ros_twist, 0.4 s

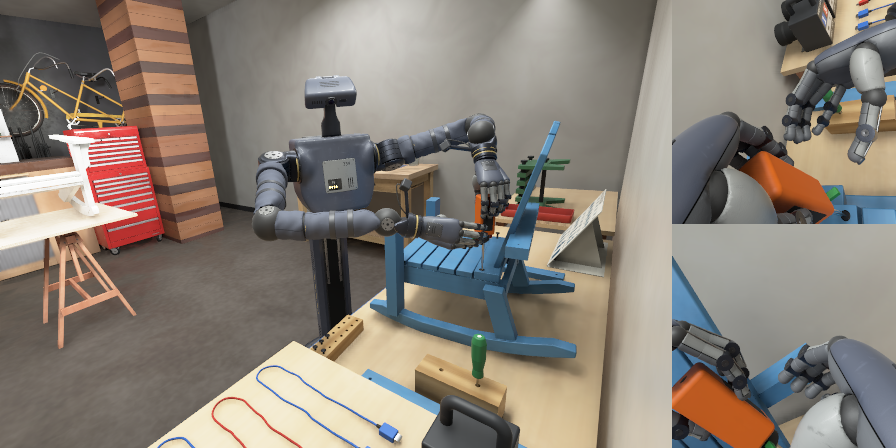R 567 191 373, -23 94 -24, 97 23 0, 64, tips 15 7 124, 21 86 126, 4 86 126, -12 86 121, -26 82 111. L 549 249 402, -1 -1 -100, -91 42 1, 36, tips 17 -22 125, 21 -73 126, 3 -72 125, -13 -72 121, -28 -69 109. Base. Camera 1236 -391 664, -91 29 -30, 33 94 -7

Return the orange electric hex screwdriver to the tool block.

right_twist: {linear: {x: 0.000, y: 0.000, z: 0.000}, angular: {x: 0.00, y: 0.00, z: 0.00}}
right_gripper: {position: 0.063}
right_thumb: {thumb_x: 0.000, thumb_y: 0.000, thumb_z: 0.000}
right_index: {index_x: 0.000, index_y: 0.000, index_z: 0.000}
right_middle: {middle_x: 0.000, middle_y: 0.000, middle_z: 0.000}
right_ring: {ring_x: 0.000, ring_y: 0.000, ring_z: 0.000}
right_little: {little_x: 0.000, little_y: 0.000, little_z: 0.000}
left_twist: {linear: {x: -0.002, y: 0.000, z: 0.000}, angular: {x: 0.00, y: 0.00, z: -0.12}}
left_gripper: {position: 0.021}
left_thumb: {thumb_x: -0.015, thumb_y: 0.006, thumb_z: 0.000}
left_index: {index_x: 0.000, index_y: 0.000, index_z: 0.000}
left_middle: {middle_x: 0.000, middle_y: 0.000, middle_z: 0.000}
left_ring: {ring_x: 0.000, ring_y: 0.004, ring_z: 0.000}
left_little: {little_x: 0.000, little_y: 0.000, little_z: 0.000}
cmd_vel: {linear: {x: 0.000, y: 0.000}, angular: {z: 0.000}}
